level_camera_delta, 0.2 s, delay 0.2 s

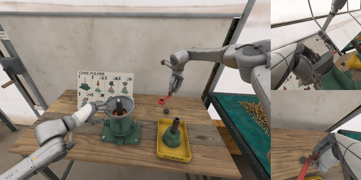R 238 473 655, -24 93 -27, 62 36 70, 19, tips 16 33 134, 25 68 136, 6 68 135, -11 63 132. L -150 455 416, 52 68 51, -49 73 -48, 41, tips 14 -22 134, 25 -79 135, 6 -80 135, -11 -81 131. Base. Head -9 36. Camera 1537, 0 59 81, 100 0 0

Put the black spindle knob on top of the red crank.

R442440450501528496485t497515495i499490497m500495498r500500500 L422469485495483503517t498510500i500490500m500490500r500491500 B500500500
